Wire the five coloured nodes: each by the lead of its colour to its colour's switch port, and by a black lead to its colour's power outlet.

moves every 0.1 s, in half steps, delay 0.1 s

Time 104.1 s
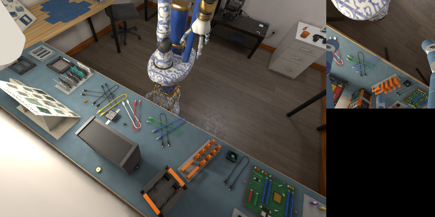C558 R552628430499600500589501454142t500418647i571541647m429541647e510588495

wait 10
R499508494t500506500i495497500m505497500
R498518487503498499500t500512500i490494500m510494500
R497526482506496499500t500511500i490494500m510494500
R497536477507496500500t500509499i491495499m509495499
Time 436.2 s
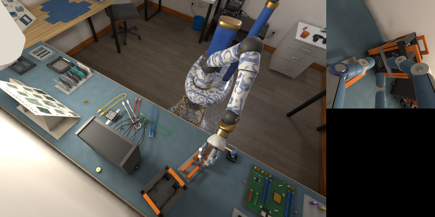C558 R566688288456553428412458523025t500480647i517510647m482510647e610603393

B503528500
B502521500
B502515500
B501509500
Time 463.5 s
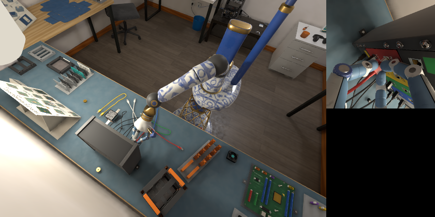C558 R477695319464578448407465511009t500487645i507504644m487508646e568617381

R497500493
R495502492t499507497i491496493m510493494
Rt499508496i490495493m512492493
R498500496t499507497i494497495m510493494
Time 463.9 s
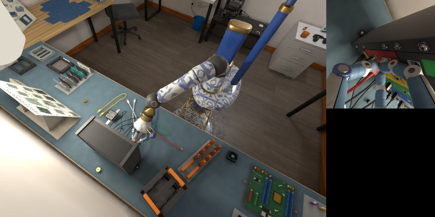C558 R476695318464578448407465511007t500486645i505503642m487507646e568618381

Rt499508497i492496495m512493494
Rt499510496i491496494m513492493
R501500498t499510496
R504500505t499509495
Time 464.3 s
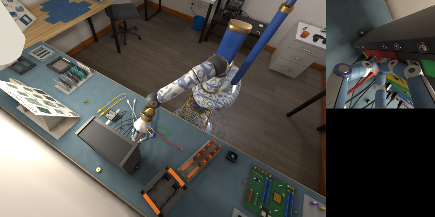C558 R476695318464578448407465511007t500487645i505503643m488507646e568618381

R506500509t499509495i491495494m513491492
R505500510t499507497i494496496m511491494
Rt499505498i496497497m508493495
Rt499505498
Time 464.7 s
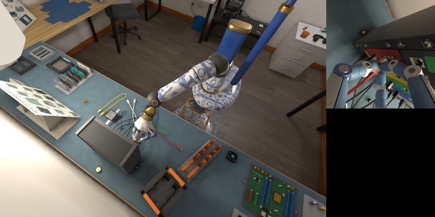C558 R477695320464578448407465511007t500487645i506503643m488508646e569616382

Rt499506497
Rt499506497
hold
R498500499496502500500
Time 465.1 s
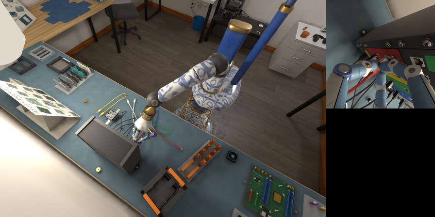C558 R477695320464578448407465511007t500486645i506503643m488508646e569616382

R497504498488506500500
R498504499488506500500
Rt499507497i496498498m508492496
hold
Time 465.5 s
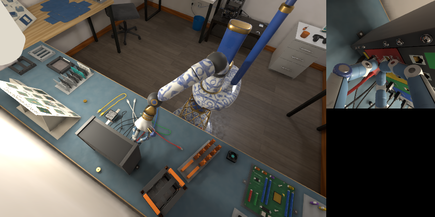C558 R477696319463574444407466516007t500486645i506503643m488508646e567615384

hold
R498500499
R498500499498502499500t499507496m508491494
R498502496
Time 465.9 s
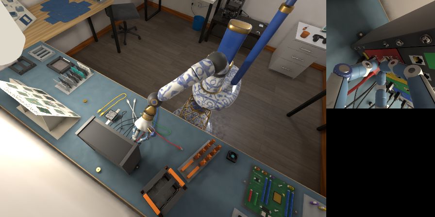C558 R477696319463574444407466517007t500487645i506503643m488508646e567616384

R498500496497502501500
R497500493
R495500492t499507497m509491494
R496500491t499508496i495498496m510490493
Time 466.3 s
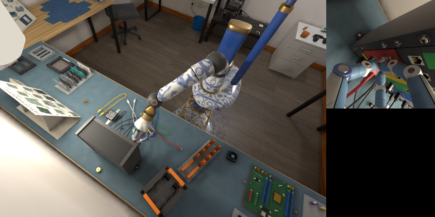C558 R476696319462573444408466518007t500486645i505502643m487507646e567616384

Rt499510495i494498496m512489492
Rt499510495i494497496m513489492
Rt499510495
Rt499510495
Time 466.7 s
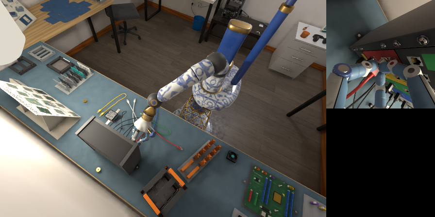C558 R476696318462573444408466518006t500487644i505502642m487507646e567616383

Rt499510495m512490492
R502502501t499510495
R506502506t499510495i495498497
R506500506t499510495m514489491
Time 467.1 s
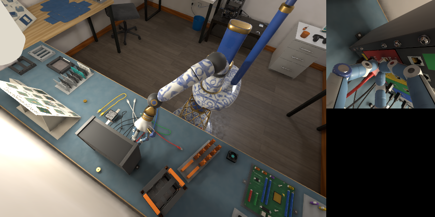C558 R476696319462573444408466518007t500487644i505502643m487507645e567616384

Rt499507497i499500499m508491495
Rt499507497
Rt499507497
Rt499507497
